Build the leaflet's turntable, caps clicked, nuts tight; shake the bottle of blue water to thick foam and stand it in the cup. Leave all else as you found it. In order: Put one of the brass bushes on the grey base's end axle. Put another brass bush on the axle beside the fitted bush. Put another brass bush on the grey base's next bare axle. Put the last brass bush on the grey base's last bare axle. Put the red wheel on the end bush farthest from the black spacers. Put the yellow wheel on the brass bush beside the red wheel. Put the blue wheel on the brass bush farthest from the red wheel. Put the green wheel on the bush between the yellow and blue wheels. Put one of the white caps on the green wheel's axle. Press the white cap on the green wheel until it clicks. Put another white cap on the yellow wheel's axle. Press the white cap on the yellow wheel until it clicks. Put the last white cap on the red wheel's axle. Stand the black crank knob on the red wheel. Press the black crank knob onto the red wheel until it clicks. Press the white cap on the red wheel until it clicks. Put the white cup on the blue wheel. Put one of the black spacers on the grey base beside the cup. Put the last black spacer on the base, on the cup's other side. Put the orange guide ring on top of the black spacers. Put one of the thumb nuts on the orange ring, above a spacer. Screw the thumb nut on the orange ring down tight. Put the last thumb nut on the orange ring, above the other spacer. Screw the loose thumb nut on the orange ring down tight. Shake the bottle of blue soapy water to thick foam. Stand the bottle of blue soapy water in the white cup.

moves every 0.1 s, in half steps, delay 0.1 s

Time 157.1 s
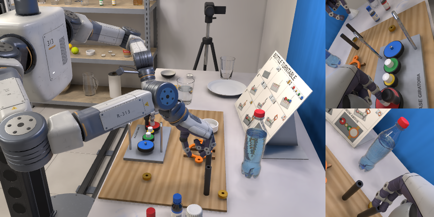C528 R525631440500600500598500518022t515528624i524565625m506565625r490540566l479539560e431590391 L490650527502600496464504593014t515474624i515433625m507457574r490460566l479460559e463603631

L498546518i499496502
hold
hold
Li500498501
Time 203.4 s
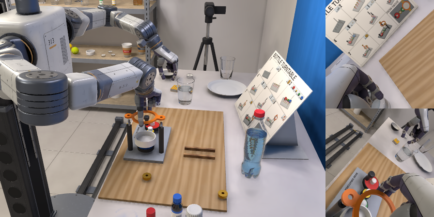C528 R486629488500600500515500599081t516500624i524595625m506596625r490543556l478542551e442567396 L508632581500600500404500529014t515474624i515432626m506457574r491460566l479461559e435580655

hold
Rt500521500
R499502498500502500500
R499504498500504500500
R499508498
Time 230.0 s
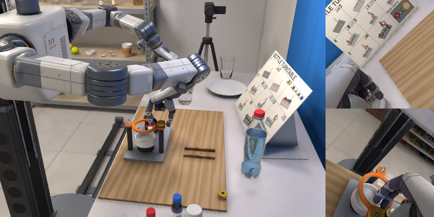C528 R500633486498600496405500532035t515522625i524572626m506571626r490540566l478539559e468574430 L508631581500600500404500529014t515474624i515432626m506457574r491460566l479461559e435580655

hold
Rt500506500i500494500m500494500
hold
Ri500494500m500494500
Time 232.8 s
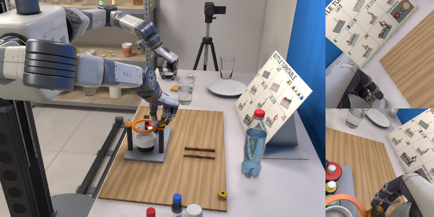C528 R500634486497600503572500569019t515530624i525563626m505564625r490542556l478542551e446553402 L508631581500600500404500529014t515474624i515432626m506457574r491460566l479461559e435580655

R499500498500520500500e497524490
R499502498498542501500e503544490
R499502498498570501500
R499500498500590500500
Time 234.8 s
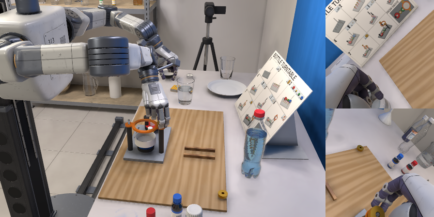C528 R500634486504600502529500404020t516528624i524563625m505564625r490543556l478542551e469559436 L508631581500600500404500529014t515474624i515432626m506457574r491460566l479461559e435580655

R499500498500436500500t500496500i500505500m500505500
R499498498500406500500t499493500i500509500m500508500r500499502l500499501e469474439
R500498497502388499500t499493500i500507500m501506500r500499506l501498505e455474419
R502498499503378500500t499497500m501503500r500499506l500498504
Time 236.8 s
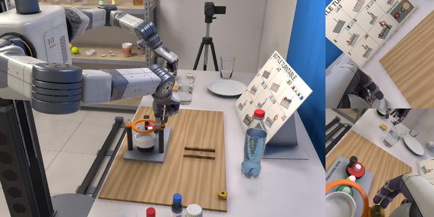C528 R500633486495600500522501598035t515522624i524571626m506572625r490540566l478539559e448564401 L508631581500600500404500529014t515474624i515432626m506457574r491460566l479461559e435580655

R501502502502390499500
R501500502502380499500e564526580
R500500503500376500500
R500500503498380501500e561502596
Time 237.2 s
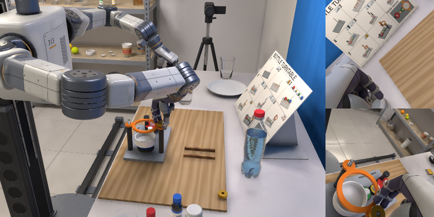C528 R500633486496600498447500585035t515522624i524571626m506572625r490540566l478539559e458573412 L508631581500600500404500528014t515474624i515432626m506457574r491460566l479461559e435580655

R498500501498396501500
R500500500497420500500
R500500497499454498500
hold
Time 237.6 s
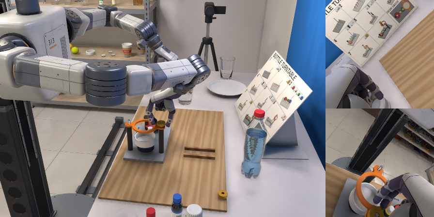C528 R500633486498600496406500535035t515522624i524571626m506572625r490540566l478539559e467573428 L508631581500600500404500529014t515474624i515432626m506457574r491460566l479461559e435580655

hold
hold
hold
Rt500505500i500495500m500495500
hold
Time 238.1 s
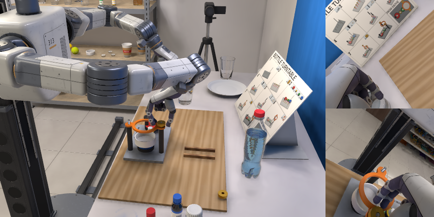C528 R500633486499600496405500532035t515522624i524571626m506572625r490540566l478539559e468573430 L508631581500600500404500529014t515474624i515432626m506457574r491460566l479461559e435580655

R500502500500502500500i500494500m500495500
R500502500500506500500t500504500i500494500m500494500
R500500500500516500500t500504500i500494500m500495500e497494490
R500500500500530500500t500499500i500494500m500499500
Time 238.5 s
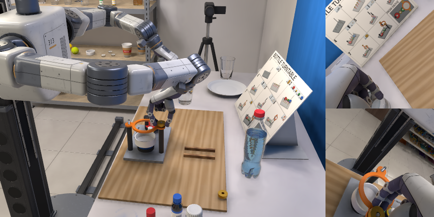C528 R500634486499600496406500533024t515527624i524565626m506566626r490540566l478539559e468574430 L508631581500600500404500529014t515474624i515432626m506457574r491460566l479461559e435580655

R502500499500560500500t500505499i500497499m500497499
R502502499500590500500t501515495i499493497m500492496r500500498l501500498e462500429
R502500499500610500500t503525492i498490496m499488495r500500497
R500500497500616500500t503525491i498488496m499486494l501501497e439486411 Le500500500
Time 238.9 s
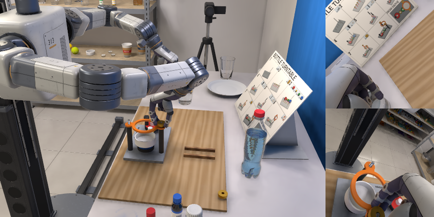C528 R500634486497600496426500567021t515528624i524563626m507565626r490540566l479539559e464573421 L508631581500600500404500529014t515474624i515432626m506457574r491460566l479461559e435580655

R500500497500620500500i497487496r500500497
R502498499500612500500r500500497l501500498e439468431
R502498499502584499500l500500498
R502498499502550499500r500500497l500500498e473470475
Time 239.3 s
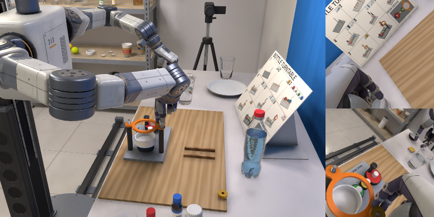C528 R500634486495600499497501600019t515529624i524562626m506565625r490540562l479540556e452569405 L508631581500600500404500528014t515474624i515432626m506457574r491460566l479461559e435580655

R502498499502530499500
R502498499499526498500i498487495r500501497l500501498e492472496
R502500499499526498500
R502500499499524498500
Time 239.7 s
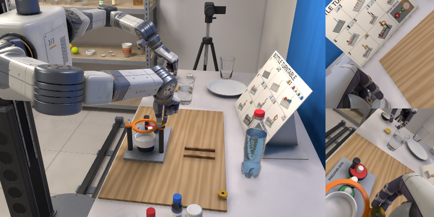C528 R500634486495600501525500597019t516529624i524563626m506565625r490540559l479540554e448564402 L508631581500600500404500529014t515474624i515432626m506457574r491460566l479461559e435580655

R500498497500524500500r500501498l500501498
R500498497500524500500e494470502
R500500497500526500500
R500500497498534501500r499502499
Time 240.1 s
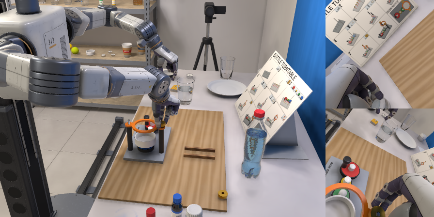C528 R500634486495600502542500591019t516529624i524562625m506565625r490542557l478541551e447560401 L508632581500600500404500528014t515474624i515432626m506457574r491460566l479461559e435580655

R500500497498544501500
R500500497498552501500e497466507
R499500498500556500500e495504493
R499500498500564500500e498540487
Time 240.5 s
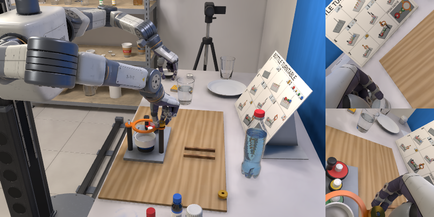C528 R500634486495600503565501576019t516529624i524563625m506565625r490543556l478542551e446552403 L508631581500600500404500529014t515474624i515432626m506457574r491460566l479461559e435580655

R499500498498576501500e505572487
R499500498497588500500e518580497
R499500496499602498500
R498500497499612498500
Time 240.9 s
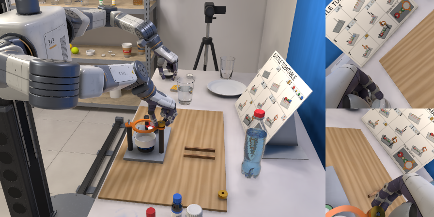C528 R500634486497600504594501534019t516529624i524563625m506565625r490543556l478542551e447564401 L508631581500600500404500528014t515474624i515432626m506457574r491460566l479461559e435580655

R499500498500618500500e571512582
R499500498498620501500e574498597
R499498498498620501500e567498602
R497500500498618501500t500524492e556480600
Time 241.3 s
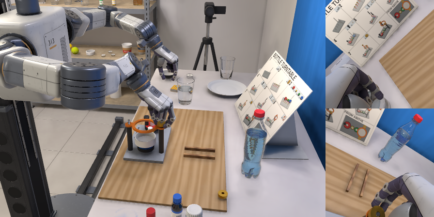C528 R500634486502600505590501456019t517529624i524563625m506564625r490543556l478542551e460568415 L508632581500600500404500528014t515474624i515432626m506457574r491460566l479461559e435581655

R497500500498604501500e542456593
R497498500498582501500e525442573
R497498500500552500500e512462545
R496498498500522500500
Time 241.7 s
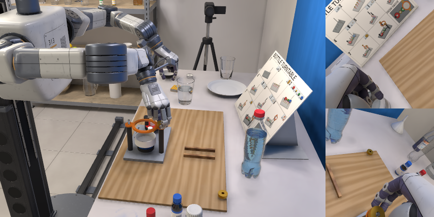C528 R500634486504600502537501407019t516529624i524562625m506564625r490543556l478542551e469561433 L508632581500600500404500529014t515474624i515432626m506457574r491460566l479461559e435580655

hold
hold
hold
R497500500500500500500
hold
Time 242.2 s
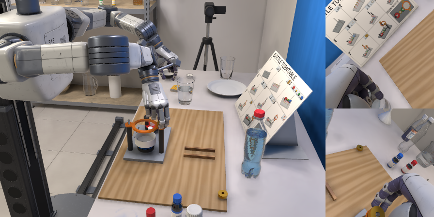C528 R500634486504600502528500404020t516529624i524562625m506564625r490543556l478542551e469559436 L508632581500600500404500529014t515474624i515432626m506457574r491460566l479461559e435580655

hold
hold
R497498500500494500500t500517494i498491497m500491496
R499498498500484500500t500505499i500497499m500497499
R499498498500456500500t500499500i500501500m500501500
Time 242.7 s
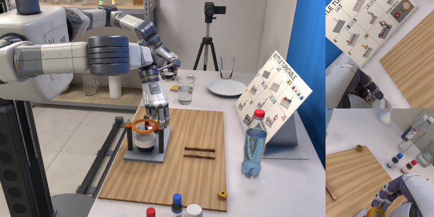C528 R500634486504600501528500404020t516529624i524562625m506564625r490543556l478542551e469559436 L508632581500600500404500529014t515474624i515432626m506457574r491460566l479461559e435580655

R499498498501426502500t500497500i500504500m500504500e478478455
R499498498503400500500t499495500i500506500m500506500
R499498498502384499500t498494500i500508500m500507500r500499502l500499501e450476413
R499500498502374499500t498495500i500506500m500504500r500498506l501498505
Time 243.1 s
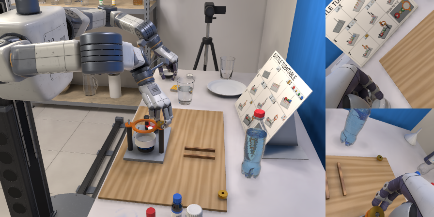C528 R500634486502600503567501426027t517525624i524566625m506568625r490543556l478542551e465555428 L508631581500600500404500529014t515474624i515432626m506457574r491460566l479461559e435580655

R500500500500374500500t499498500i500503500r500498504l500498504e432488404
R500498500500378500500t500501500r500498506l501498504
R500498500502384499500r500499505l501498503e438488434
R500498500503404498500t500501500l501499503
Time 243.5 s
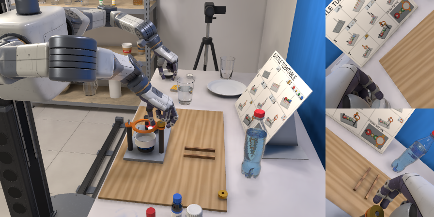C528 R500634486498600504600502502036t515521624i524572625m506572625r490541561l478539555e453553410 L508631581500600500404500529014t515474624i515432626m506457574r491460566l479461559e435581655

R501498502503428498500e474474484
R501500502502444499500r500500502e489462505
R501498502502450499500r500500501l500501501
R500498500500450500500e497480507
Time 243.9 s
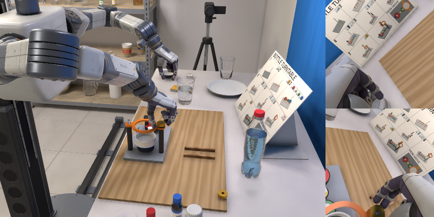C528 R500634486497600503584501554035t515522624i524572625m506572625r490540565l479538558e447548406 L508631581500600500404500528014t515474624i515432626m506457574r491460566l479461559e435581655

R502498499500450500500l500501501e497518490
R503500500502450499500e496562471
R502502499502448499500e498590467
R499502498500446500500e499586474
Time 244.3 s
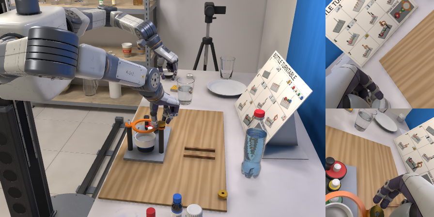C528 R500633486496600502561501580035t515522624i524572625m506572625r490540566l478539559e446550404 L508631581500600500404500529014t515474624i515432626m506457574r491460566l479461559e435581655

R499500498500446500500
R498500501500430500500
R501500502500412500500
R501502502500398500500e552546549
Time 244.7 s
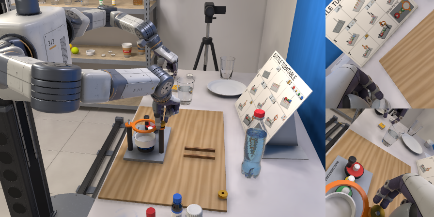C528 R500633486495600500524501597035t515522624i524572625m506572625r490540566l478539559e448565402 L508631581500600500404500529014t515474624i515432626m506457574r491460566l479461559e435581655

R501500502500386500500
R500500503500378500500e567518585
R498502501500374500500
R498500501500384500500e558500592
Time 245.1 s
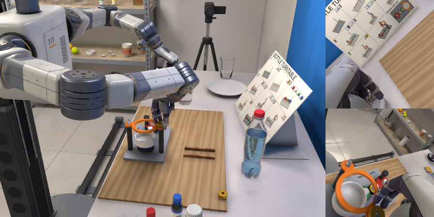C528 R500634486496600498450500586035t515522624i524572625m506572625r490540566l478539559e459573414 L508632581500600500404500529014t515474624i515432626m506457574r491460566l479461559e435580655

R500500500498406501500
R502498499497434500500
R499500498497466500500
hold
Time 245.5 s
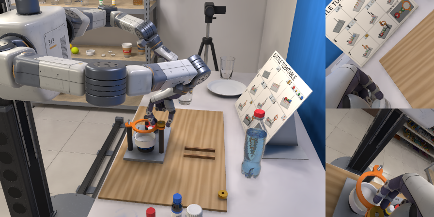C528 R500633486498600496407500536035t515522624i524572625m506572625r490540566l478539559e468573429 L508631581500600500404500528014t515474624i515432626m506457574r491460566l479461559e435581655

hold
hold
Rt500505500i500495500m500495500
hold
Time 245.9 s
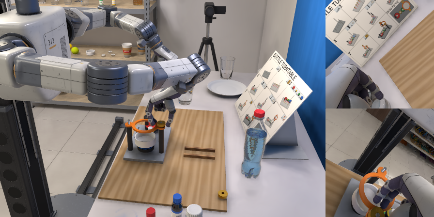C528 R500633486498600495405500532035t515522624i524572625m506572625r490540566l478539559e468573430 L508631581500600500404500529014t515474624i515432626m506457574r491460566l479461559e435580655

R500500500500504500500t500505500i500495500m500495500
R502500499500506500500t500504500i500495500m500495500
R500500500500514500500t500499500i500495500m500495500
R500500500500528500500i500495500m500498500e491496477
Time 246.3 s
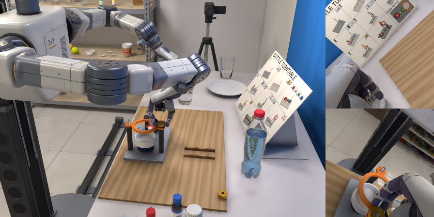C528 R500633486498600495406500534024t515527625i524565625m506566626r490540566l478539559e468573430 L508631581500600500404500529014t515474624i515432626m506457574r491460566l479461559e435580655

R500502500500560500500i500495500m500500499
R502502499500590500500t500508498i499498499m500496498e461498427
R503500498502610499500t501517496i498494498m500491497r500500497l501500498
R503500498500616497500t502526492i498490496m500487495e439488411
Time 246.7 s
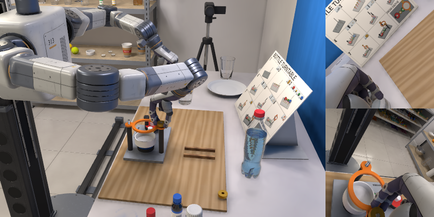C528 R500634486496600496432500573022t515527624i524562625m506565625r490540566l478539559e464573421 L508631581500600500404500529014t515474624i515432626m506457574r491460566l479461559e435580655

R502500499500620500500t503525492i498487495m499486494r500500497l501500497
R502500499500618500500r500500497e437466429
R502500499502604499500t503523492m499486494l501500498e446444448
R502498496500588497500r500500497l501500498
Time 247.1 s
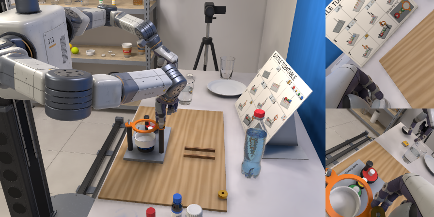C528 R500634486494600499507501600019t515529624i525562625m505564625r490540562l479539556e452570405 L508631581500600500404500529014t515474624i515432626m506457574r491460566l479461559e435580655

R502500496499580498500r500500497l500500498e477428492
R502500499500570500500
R500500497502562499500r500501497l500500498
R500500497500556500500e495472503
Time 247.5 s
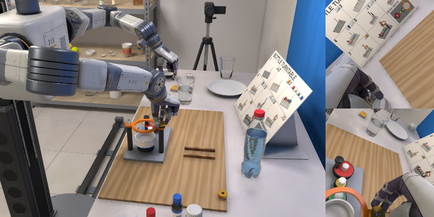C528 R500634486495600502557501582019t515529624i525562625m505564625r490540559l479539554e446556402 L508631581500600500404500528014t515474624i515432626m506457574r491460566l479461559e435580655

R499500498498556501500t502521493i497488496m501487495l500501498e497514492
R499500498498568501500t502523492r500501499e500552486
R499500498499580498500r500501499l500501499e509578491
R500500497499592498500m499486494l500501499e523574508
